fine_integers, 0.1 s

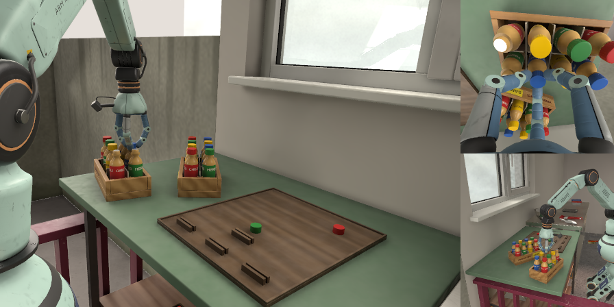R 419 391 136, 4 1 -100, 70 71 4, 21, tips 0 -18 146, 17 10 146, -15 9 146. Base. Camera -105 -475 382, 71 65 -26, 68 -73 6
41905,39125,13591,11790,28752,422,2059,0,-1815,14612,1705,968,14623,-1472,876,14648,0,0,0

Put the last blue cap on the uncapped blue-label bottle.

41909,39124,13506,11787,28753,411,2637,0,-2218,14610,2056,1171,14621,-1826,1025,14649,7,15,1
